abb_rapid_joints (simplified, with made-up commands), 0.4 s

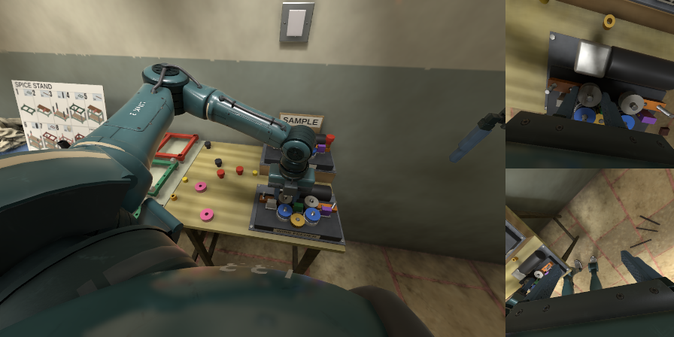R joints 105 31 -88 71 -81 104 -138, 546 -194 263, 0 0 -100, 0 -100 0, 110. L joints 97 40 -108 117 85 -76 103, 401 144 63, 6 3 -100, 44 -90 0, 42. Torso joints 346. Base. Camera 96 48 478, 59 42 -69, 58 -81 0
T_ROB_R: MoveAbsJ [105.4,31.1,-87.5,71.3,-80.8,103.9,-138.4], v10, fine, tool0;
T_ROB_R: g_MoveTo 110.0;
T_ROB_L: MoveAbsJ [97.4,40.0,-108.3,116.8,84.9,-76.4,102.8], v10, fine, tool0;
T_ROB_L: g_MoveTo 41.8;
Set_torso [346.1];
Set_base [0.0,0.0,0.0];

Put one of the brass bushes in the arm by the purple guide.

T_ROB_R: MoveAbsJ [105.4,31.1,-87.5,71.3,-80.8,104.0,-138.3], v10, fine, tool0;
T_ROB_L: MoveAbsJ [100.6,44.1,-106.2,119.9,88.3,-79.2,97.5], v100, fine, tool0;
T_ROB_L: g_MoveTo 55.1;
